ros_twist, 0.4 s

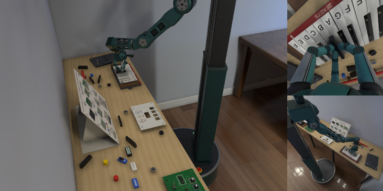R 502 -216 49, 1 3 -100, 63 78 3, 9, tips 0 -11 150, 15 9 152, -9 5 150. Base. Camera 185 1385 954, 8 -81 -58, -100 -8 -3

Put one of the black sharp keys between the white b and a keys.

twist: {linear: {x: 0.001, y: 0.001, z: 0.007}, angular: {x: 0.00, y: 0.00, z: 0.00}}
gripper: {position: 0.024}
thumb: {thumb_x: 0.000, thumb_y: -0.016, thumb_z: 0.005}
index: {index_x: 0.016, index_y: 0.009, index_z: 0.006}
middle: {middle_x: -0.021, middle_y: 0.012, middle_z: 0.008}
cmd_vel: {linear: {x: 0.000, y: 0.000}, angular: {z: 0.000}}
